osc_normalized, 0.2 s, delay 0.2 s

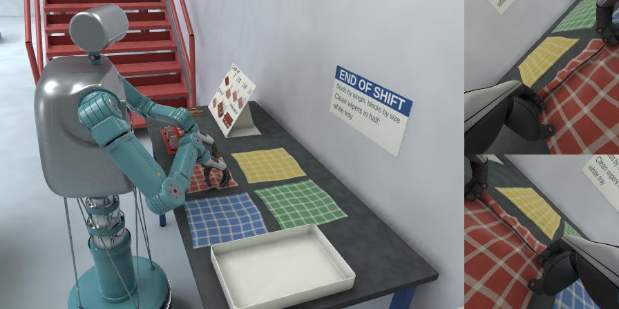R 439 -100 19, -3 0 -100, 100 -5 -3, 34, tips 15 22 124, 21 71 125, 4 71 125. L 451 113 18, -3 0 -100, -100 5 3, 34, tips 15 -23 124, 21 -71 125, 4 -72 125. Base. Camera 105 -1269 834, 28 83 -49, 95 -31 2

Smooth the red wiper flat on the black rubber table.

[0.000, 0.000, 0.000, 0.000, 0.000, 0.000, 0.27, 0.000, 0.000, 0.000, 0.000, 0.000, 0.000, 0.000, 0.000, 0.000, 0.000, -0.001, -0.010, 0.000, 0.000, 0.000, 0.30, 0.000, 0.000, 0.000, 0.000, 0.000, 0.000, 0.000, 0.000, 0.000, 0.000, 0.000, 0.000]
